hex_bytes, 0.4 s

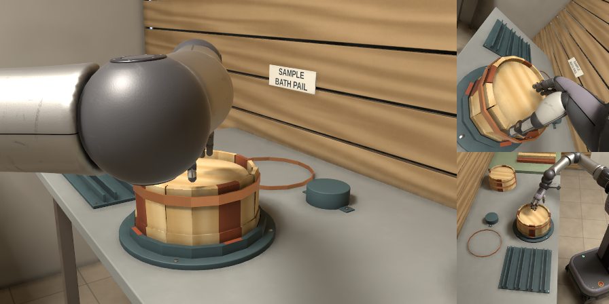R -54 239 722, 0 100 8, -1 -8 100, 81, tips 13 -10 103, 17 88 105, 3 90 105, -10 90 102. Base. Camera 380, 0 29 96, 100 0 0

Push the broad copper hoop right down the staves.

8F780D80B7BB7B3B8A000800800800800800800800800800800800800800800800
